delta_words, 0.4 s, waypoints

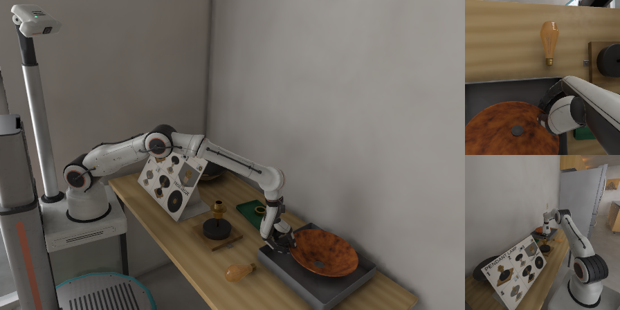R 291 829 1013, 76 65 -2, -65 76 2, 0, tips 20 63 174, 31 84 175, 7 82 174, -14 57 94, -31 55 84. Camera 905, 3 42 91, 100 -8 0

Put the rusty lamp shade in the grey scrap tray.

R right 0 ccw 1 open 4t500498500i500504500m500504500r500500500l500500500
